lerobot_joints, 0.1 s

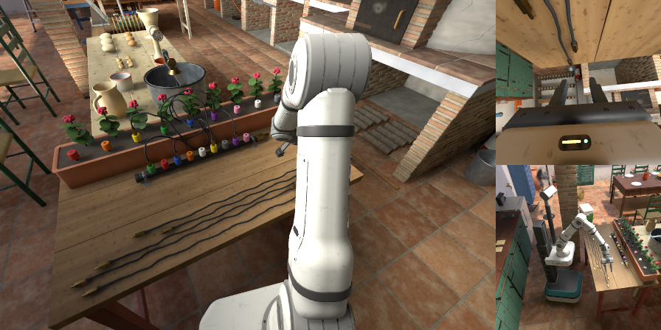R joints 13 29 114 -84 45 -47, 572 -276 900, 20 -76 -62, 97 23 3, 42. Torso joints 413. Base. Camera 2 131 1446, 68 -16 -71, -23 -97 0
{"j1.pos": 12.8, "j2.pos": 29.5, "j3.pos": 114.0, "j4.pos": -83.6, "j5.pos": 44.9, "j6.pos": -46.8, "grip.pos": 38, "t1.pos": 412.8, "forward.pos": 0.0, "left.pos": 0.0, "turn_left.pos": 0.0}

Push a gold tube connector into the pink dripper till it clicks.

{"j1.pos": 12.5, "j2.pos": 33.8, "j3.pos": 115.3, "j4.pos": -91.5, "j5.pos": 46.7, "j6.pos": -38.6, "grip.pos": 38, "t1.pos": 412.9, "forward.pos": -0.1, "left.pos": 0.0, "turn_left.pos": 0.0}
